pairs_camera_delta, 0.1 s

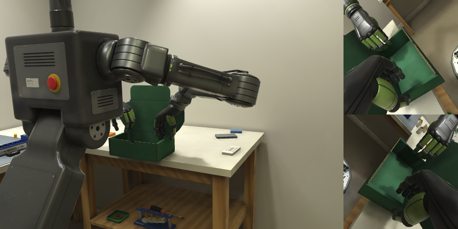R -24 88 1185, 6 97 24, -89 -6 45, 34, tips 15 22 124, 21 71 126, 4 72 125, -12 72 121, -28 74 110. L -215 60 1270, 4 97 26, -89 -8 44, 34, tips 15 -23 124, 21 -71 125, 4 -71 125, -12 -71 122, -27 -74 109. Base. Camera 1184, -3 -98 -18

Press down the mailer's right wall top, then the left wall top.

R: position x=+1 y=+13 z=+3 rotation rx=+0.4 ry=-0.1 rz=-0.3 grip=-1 thumb thumb_x=+0 thumb_y=+0 thumb_z=+0 index index_x=-1 index_y=-1 index_z=+0 middle middle_x=+0 middle_y=-1 middle_z=+0 ring ring_x=+0 ring_y=+0 ring_z=+0 little little_x=+0 little_y=+0 little_z=+0 | L: position x=-6 y=+18 z=+13 rotation rx=-0.5 ry=+0.1 rz=-0.4 grip=+1 thumb thumb_x=+0 thumb_y=+0 thumb_z=+0 index index_x=+0 index_y=+0 index_z=+0 middle middle_x=+0 middle_y=+0 middle_z=+1 ring ring_x=+0 ring_y=+0 ring_z=+0 little little_x=+0 little_y=+0 little_z=+0 | base forward=+0 left=+0 turn_left=+0.0
